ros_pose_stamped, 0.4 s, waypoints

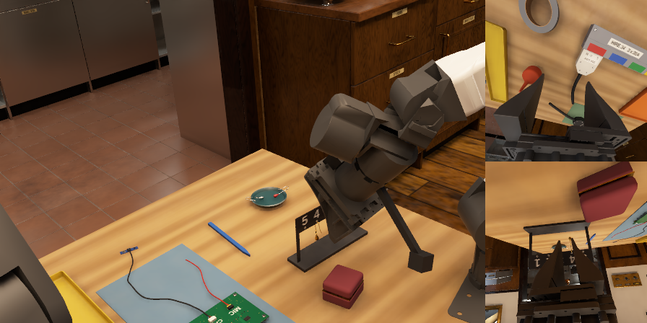R 261 -224 55, 63 -13 -77, 16 99 -3, 19. L 399 295 123, -1 -4 -100, 4 100 -4, 75. Camera -47 359 538, 56 -68 -47, -80 -59 -9
right_pose: {position: {x: 0.2607, y: -0.2240, z: 0.0551}, orientation: {x: 0.072, y: 0.937, z: -0.043, w: 0.338}}
right_gripper: {position: 0.0193}
left_pose: {position: {x: 0.3991, y: 0.2954, z: 0.1229}, orientation: {x: -0.020, y: -1.000, z: 0.019, w: 0.003}}
left_gripper: {position: 0.0750}

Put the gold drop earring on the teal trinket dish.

right_pose: {position: {x: 0.2628, y: -0.2213, z: 0.0440}, orientation: {x: 0.081, y: 0.928, z: -0.031, w: 0.363}}
